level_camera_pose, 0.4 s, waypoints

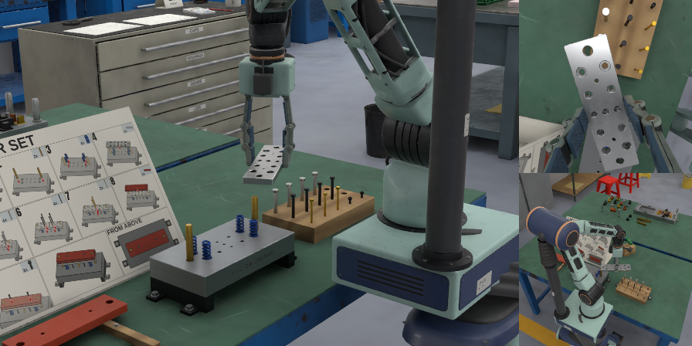R 10 485 1566, 0 100 1, 98 0 -20, 56. Base. Camera 1484, 0 32 95, 100 1 0
R503621642500600501598500480056 B500500500

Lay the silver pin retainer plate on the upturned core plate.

R478614612500600500581500442046
